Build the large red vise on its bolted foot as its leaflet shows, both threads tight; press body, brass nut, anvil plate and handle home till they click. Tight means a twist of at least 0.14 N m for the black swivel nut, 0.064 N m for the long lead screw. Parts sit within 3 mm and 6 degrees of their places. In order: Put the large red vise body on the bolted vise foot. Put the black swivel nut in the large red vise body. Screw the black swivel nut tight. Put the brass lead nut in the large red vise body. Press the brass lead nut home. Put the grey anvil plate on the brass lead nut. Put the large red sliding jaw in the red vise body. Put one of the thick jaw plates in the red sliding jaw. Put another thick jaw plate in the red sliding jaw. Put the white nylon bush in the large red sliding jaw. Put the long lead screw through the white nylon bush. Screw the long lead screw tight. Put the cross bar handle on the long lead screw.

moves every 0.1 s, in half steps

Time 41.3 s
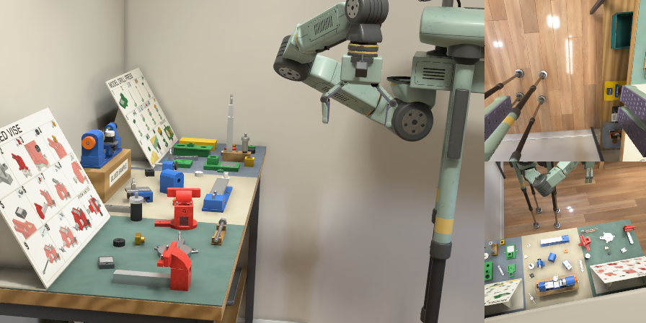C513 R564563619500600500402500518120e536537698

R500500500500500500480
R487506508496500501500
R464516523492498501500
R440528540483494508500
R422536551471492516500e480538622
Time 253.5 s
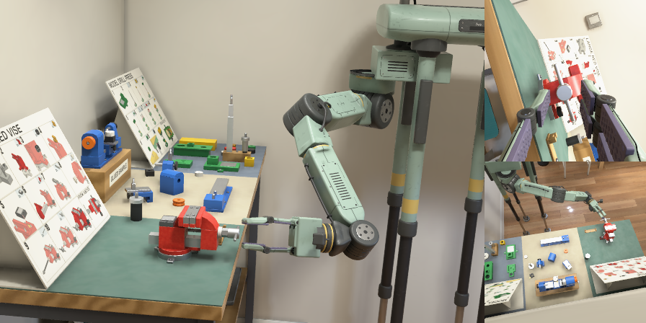C513 R511620596403491479503405530041e544571675

R561482513e524470485
R555484510e526470486
R531490507e520480489
hold
hold
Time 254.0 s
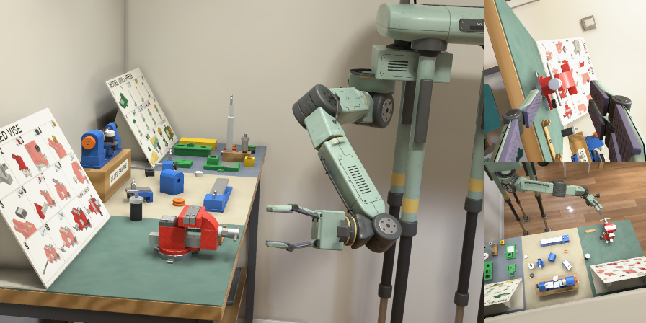C513 R522617599403490479503405531060e549565673

hold
hold
hold
hold
hold
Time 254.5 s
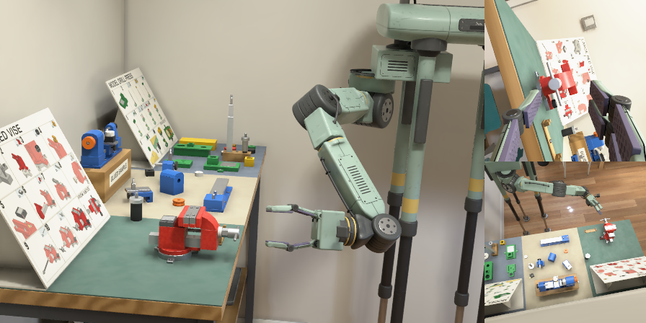C513 R522617599403490480503405531060e549565673

hold
hold
hold
hold
hold
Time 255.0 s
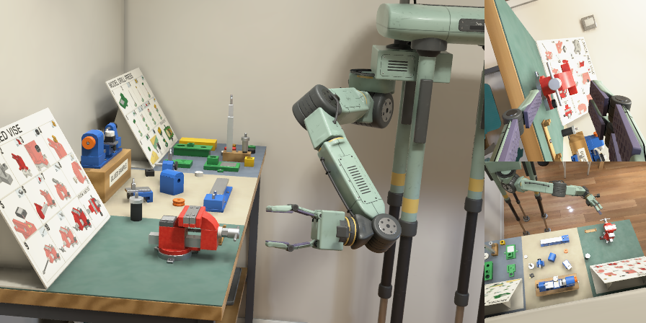C513 R522617599403490480503405531060e549565673

done
